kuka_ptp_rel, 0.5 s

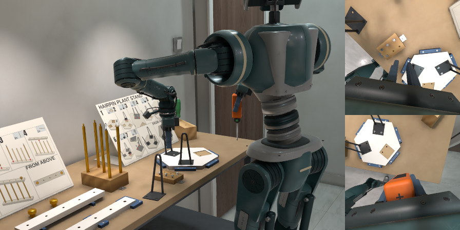R joints 55 58 -69 129 -119 78 -152, 385 -170 215, 24 20 -95, 65 -76 1, 42. L joints 82 52 -112 114 -106 67 125, 380 217 131, 0 0 -100, 85 -53 0, 22. Torso joints 501. Base. Camera -933 1151 647, 78 -57 -24, -60 -80 -4

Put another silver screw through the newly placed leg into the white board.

R: PTP_REL {A1 0.06, A2 -0.13, A3 -0.03, A4 0.08, A5 -0.08, A6 0.17, A7 0.17}
R: GRIP(32.0)
L: PTP_REL {A1 -0.01, A2 0.15, A3 -0.02, A4 0.07, A5 -0.04, A6 -0.07, A7 -0.08}
SET_base({forward 25.4, left -70.4, turn_left 12.45})
